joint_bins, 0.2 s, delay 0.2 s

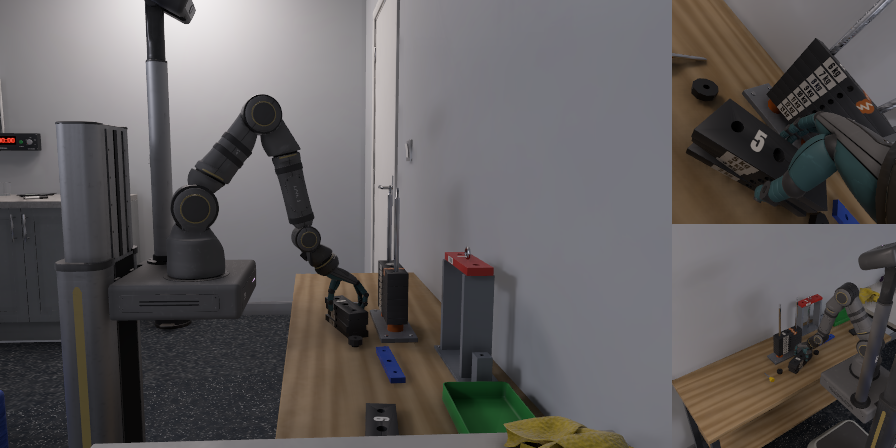R joints -15 29 -1 137 1 -24 5, 415 109 60, 0 5 -100, 98 18 1, 67, tips 12 0 104, 20 78 106, 6 81 106. Torso joints 528. Base. Camera 346 -1184 438, 3 99 -13, 100 -3 0

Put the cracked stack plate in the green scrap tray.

119 101 121 132 140 151 122 198 128 128 128 128 128 128 128 128 128 128 128 128 128
